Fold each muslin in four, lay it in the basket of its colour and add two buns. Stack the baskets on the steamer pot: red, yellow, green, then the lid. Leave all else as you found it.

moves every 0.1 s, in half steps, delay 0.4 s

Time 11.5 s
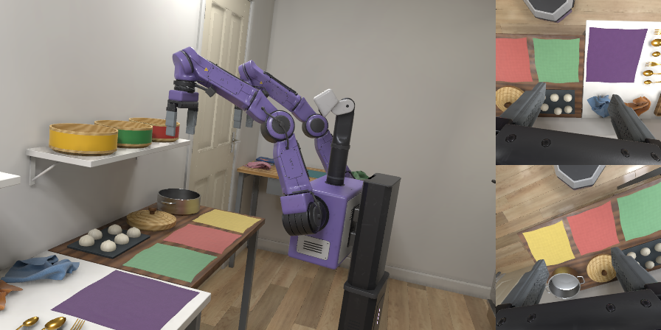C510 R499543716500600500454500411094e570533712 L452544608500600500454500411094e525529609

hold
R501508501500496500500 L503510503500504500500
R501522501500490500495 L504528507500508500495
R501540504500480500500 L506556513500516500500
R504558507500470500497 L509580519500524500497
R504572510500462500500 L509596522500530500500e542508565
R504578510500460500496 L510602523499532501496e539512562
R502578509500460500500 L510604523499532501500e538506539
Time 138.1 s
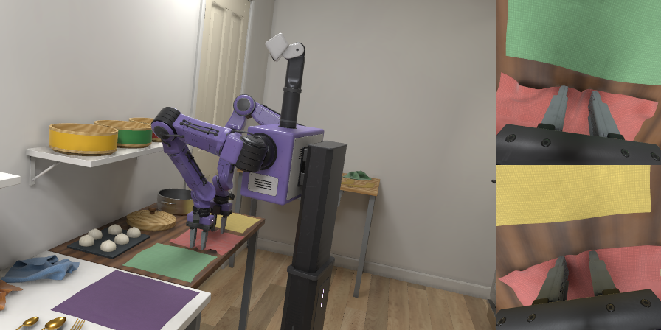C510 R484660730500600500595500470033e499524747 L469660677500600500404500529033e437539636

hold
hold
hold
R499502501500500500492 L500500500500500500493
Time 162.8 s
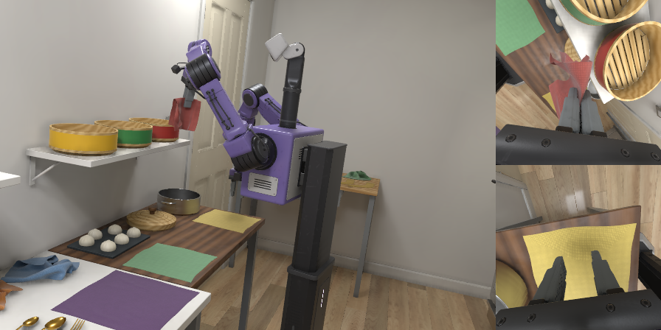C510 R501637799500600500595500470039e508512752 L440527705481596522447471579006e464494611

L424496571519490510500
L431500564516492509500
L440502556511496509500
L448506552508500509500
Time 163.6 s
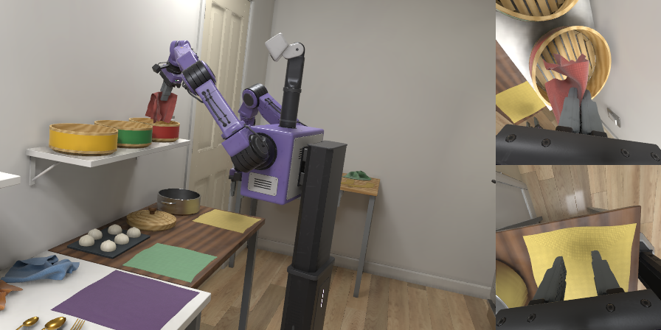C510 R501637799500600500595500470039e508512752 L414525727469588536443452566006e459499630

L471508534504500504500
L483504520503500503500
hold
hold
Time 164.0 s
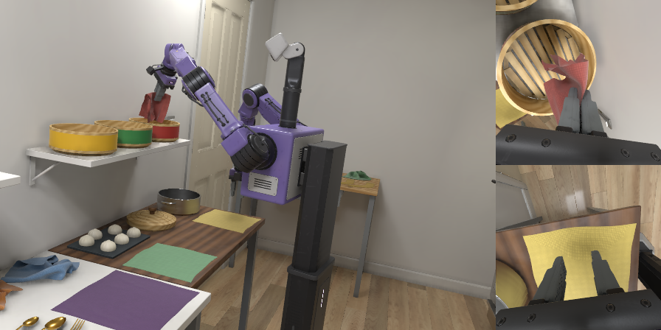C510 R501637799500600500595500470039e508512752 L406527736466585540444447564006e458504640

hold
hold
hold
hold
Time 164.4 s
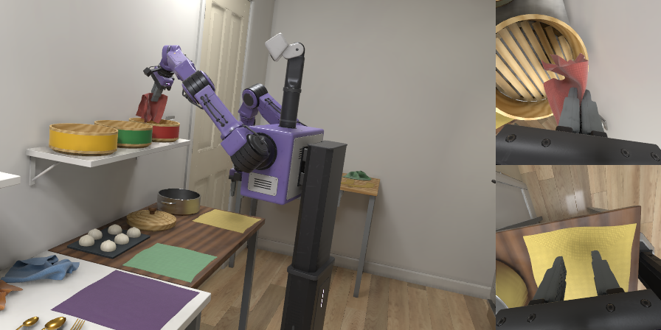C510 R501637799500600500595500470039e508512752 L402527740464584541445446564006e458507646

hold
L501498504503506503500
L501496510505512506500
L500496518508522512500
L500496527509528513500
L500496530511532515500
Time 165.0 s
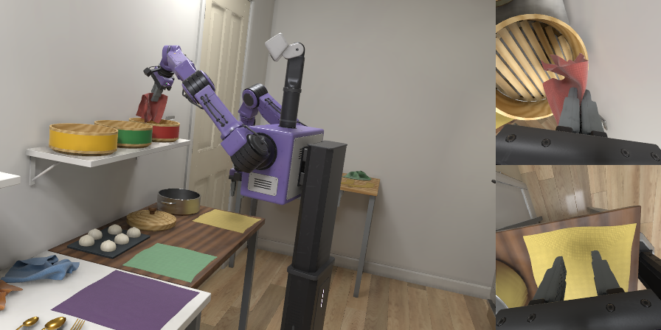C510 R501637799500600500595500470039e508512752 L403527740464584541445446564006e458507646

L501496531512532516500
L503496530512534516500
L503494530512534516500
L503494530512534516500
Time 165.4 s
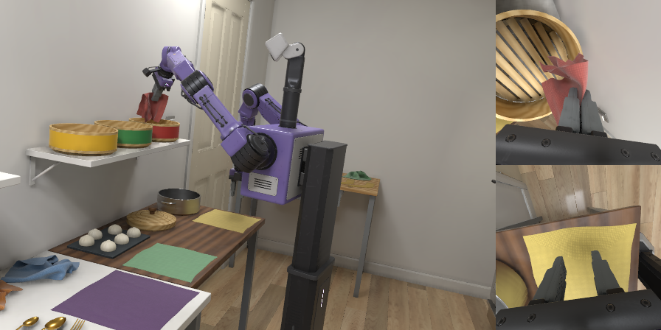C510 R501637799500600500595500470039e508512752 L403527743465580548455440567006e457507644

L501496528512532516500
L501496528512532516500
L501498531513532515500
L499496538515528514500
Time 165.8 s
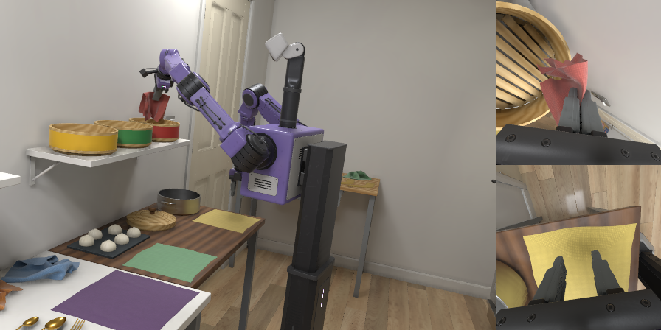C510 R501637799500600500595500470039e508512752 L403526748468574560476433570006e454509642

L497498548519522512500e486536521
L497500559521514511500e493536531
L495504566523508511500
L495502561521504508500
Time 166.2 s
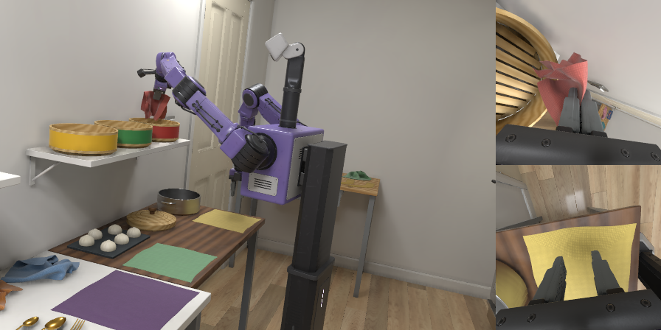C510 R501637799500600500595500470039e508512752 L403526753475566570496427568006e451513641

L495502548518502505500
L494500527511502503500
hold
hold
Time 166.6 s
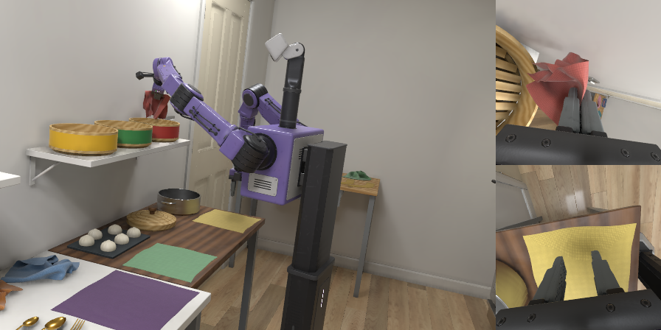C510 R501637799500600500595500470039e508512752 L402525763478556580508419559006e449519646

L501498499
hold
hold
hold
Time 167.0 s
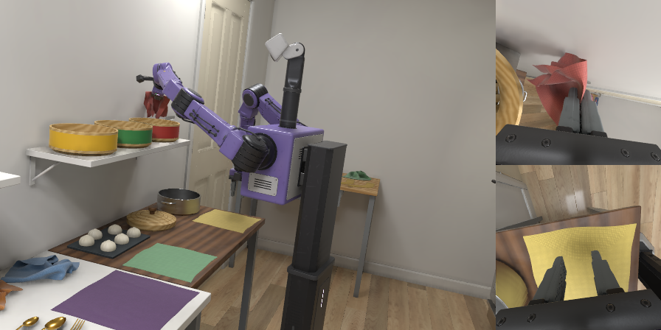C510 R501637799500600500595500470039e508512752 L402526769478549584512415552006e450522650

L500500500
hold
hold
hold
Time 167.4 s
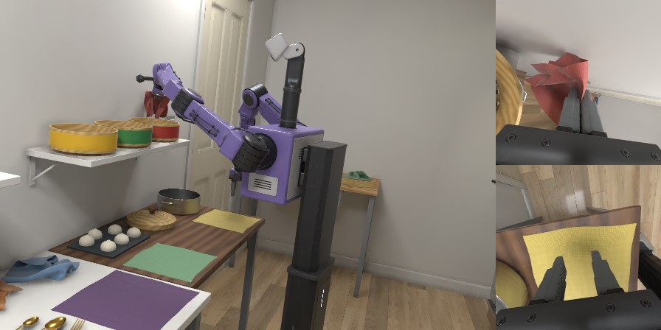C510 R501637799500600500595500470039e508512752 L402526769478549585512415552006e450522650

hold
hold
hold
hold
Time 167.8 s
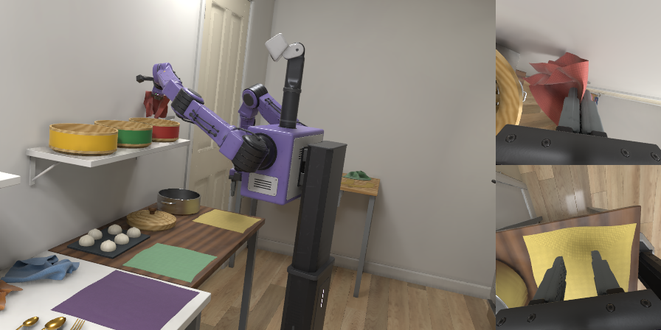C510 R501637799500600500595500470039e508512752 L402526769478549585512415552006e450522650

hold
hold
hold
hold
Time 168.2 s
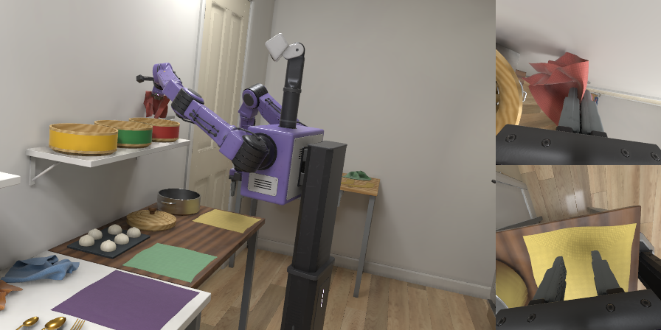C510 R501637799500600500595500470039e508512752 L402526769478549585512415552006e450522650

L500508500500500497500
L500518500500500494500
L500534500500500492500
L500544497499500490500
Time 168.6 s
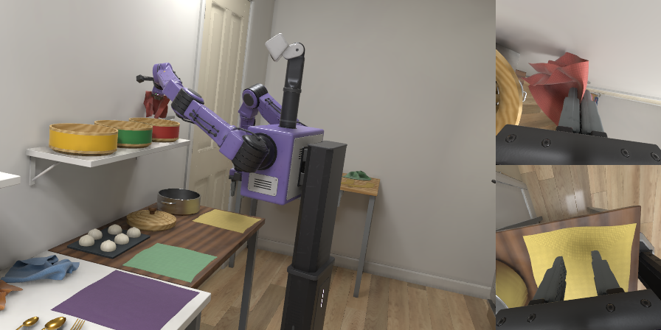C510 R501637799500600500595500470039e508512752 L402526769478549585512415552006e450522650

L500550492498500489500
L501548486498500486500
L503544476495498483500
L505538466494498481500
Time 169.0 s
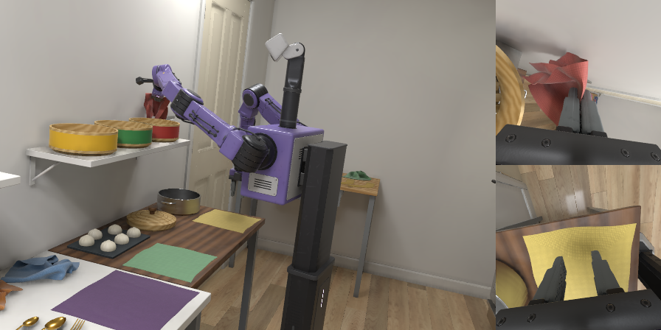C510 R501637799500600500595500470039e508512752 L402528769479549585509415552006e449523650

L506532459494500481500
L508528455495500483500
L507526454494500487500
L505524452490500492500
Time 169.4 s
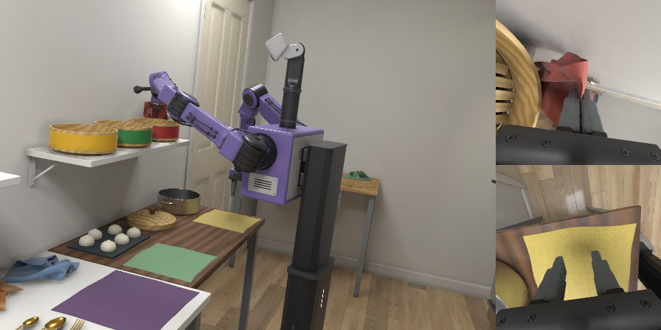C510 R501637799500600500595500470039e508512752 L402537767483552584502415553006e446525647

L507520451489500497500
L507518451489502499500e489496458
L505516458489500499500
L503512468
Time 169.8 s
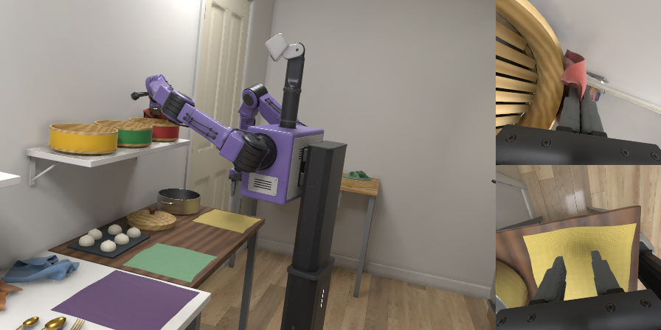C510 R501637799500600500595500470039e508512752 L403543760488556582493417555006e443525639

L502508482
hold
hold
hold
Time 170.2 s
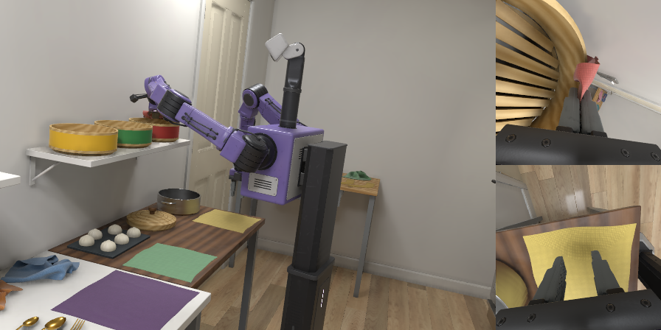C510 R501637799500600500595500470039e508512752 L404546752489561578492421561006e441523631

hold
hold
hold
hold
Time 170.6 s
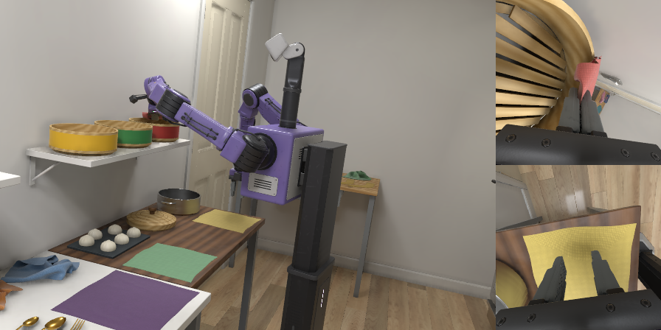C510 R501637799500600500595500470039e508512752 L404547749489562577492422562006e441523629

hold
L502504493497500500500
L501508486493500498500
L503512476489500499500
L504516469485500498500
L505520463485500498500
L503522462483500496500
L505522463482500498500
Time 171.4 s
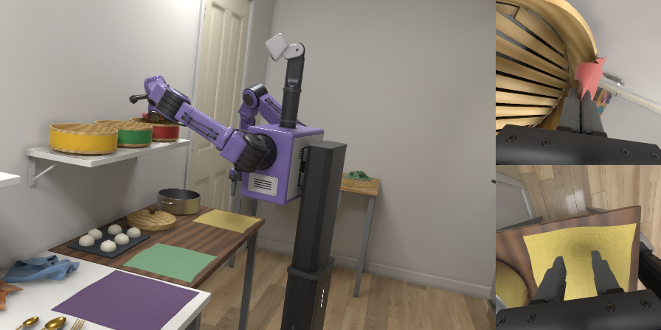C510 R501637799500600500595500470039e508512752 L404548748489564576491423564006e441523629

L506524465482502498500
L506524465483500499500
L505524463483500499500
L505524463482500498500
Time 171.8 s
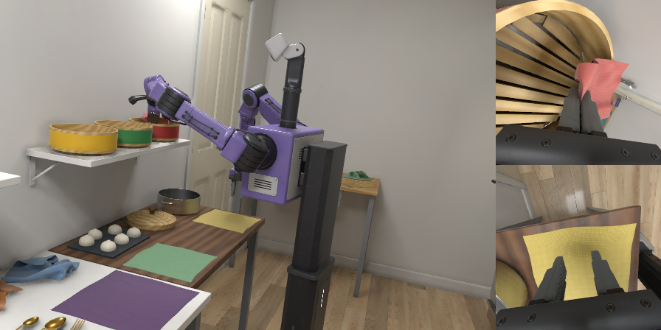C510 R501637799500600500595500470039e508512752 L405551742490571569490430571006e441521627

L505524466482500498500
L504522472485500498500
L503516479489500499500
L502510487493500498500
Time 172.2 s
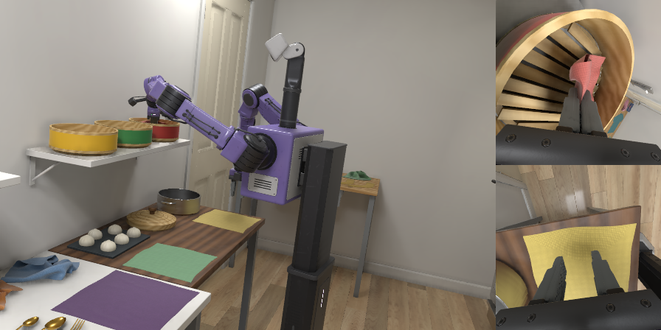C510 R501637799500600500595500470039e508512752 L406555736491578562490438578006e442520624

hold
hold
hold
L500500497497500500500
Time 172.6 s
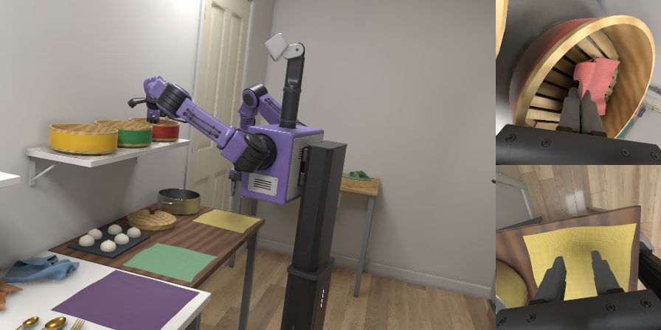C510 R501637799500600500595500470039e508512752 L407559731492583555489445583006e442519623

L502500496493500498508
L502500493487500498500
L502500493483500499506
L500498492479500500500
L502498490476500500505
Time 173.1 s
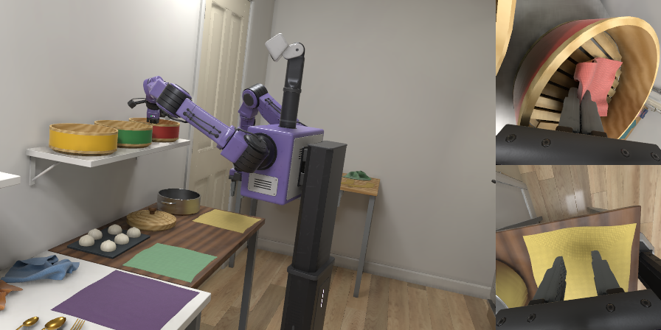C510 R501637799500600500595500470039e508512752 L407560730493584553489446584007e442519623

L502496487473500500500
L502496487473500500500
L502496487477500502500
L502498490483500502500
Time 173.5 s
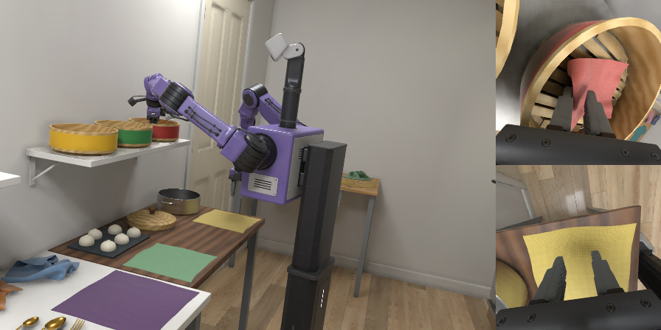C510 R501637799500600500595500470039e508512752 L407560729493589544488455589026e444517627

L500498494490500501500
L500500497494500500503
hold
hold
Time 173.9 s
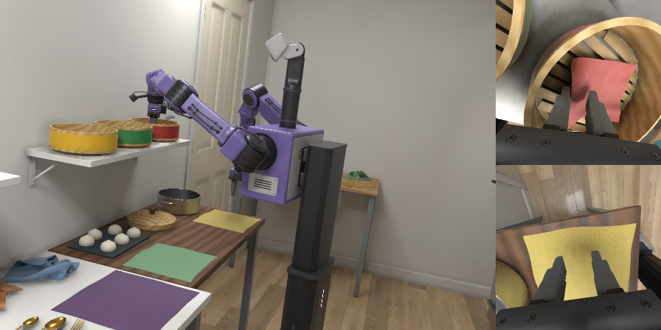C510 R501637799500600500595500470039e508512752 L407559727493595530488469594025e446516634

hold
hold
hold
L502488496
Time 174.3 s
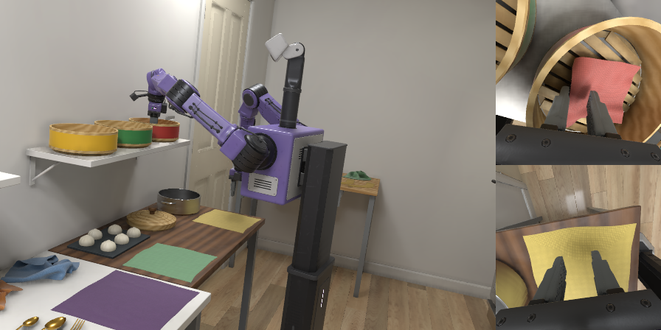C510 R501637799500600500595500470039e508512752 L407559726493596527488473595028e447515636

L502474493
L503454489
L505442485e509486492
L510434481e509482489
L515436475500500500503e509480484
L527442467500502503500
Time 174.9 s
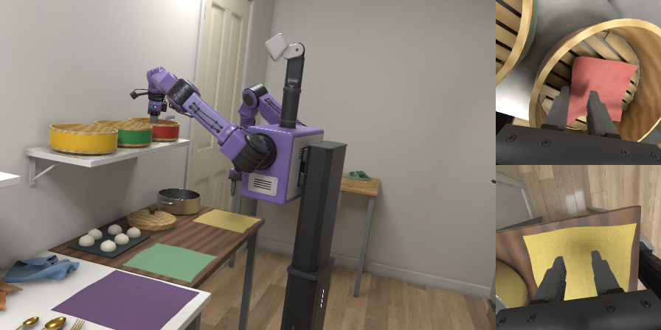C510 R501637799500600500595500470039e508512752 L407556726493596527489473595028e448515636

L545450460498504507506
L569466451496510514500
L590482441493514519504
L604498436493518522500e523466406
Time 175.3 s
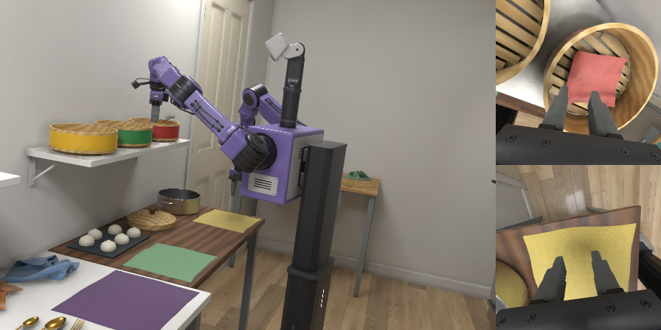C510 R501637799500600500595500470039e508512752 L409546722493596527489472595031e449512634

L608506435493518522505e525474411
L608514438493518522500e526480418
L604524439492518521505
L592548441490516519500
